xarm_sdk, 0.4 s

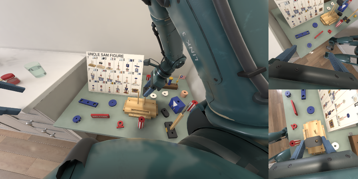R 380 -247 181, 25 36 -90, 83 -56 1, 56. L 461 248 284, 9 -56 -82, -99 -17 0, 110. Base. Head -26 45. Camera 102 -36 532, 63 -31 -71, -44 -90 0
right.set_servo_cartesian([380.0, -247.3, 181.4, 179.5, -26.1, 56.0])
right.set_gripper_position(434)
left.set_servo_cartesian([461.3, 247.6, 283.8, 180.0, -34.6, -80.4])
left.set_gripper_position(850)
base.move(0.0, 0.0, 0.0)
head.move(-26.2, 45.3)

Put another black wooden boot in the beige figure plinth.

right.set_servo_cartesian([379.7, -247.8, 175.5, 179.4, -26.2, 56.0])
right.set_gripper_position(357)
left.set_servo_cartesian([461.2, 247.5, 283.8, 179.9, -34.6, -80.4])
base.move(0.0, 0.1, 0.0)
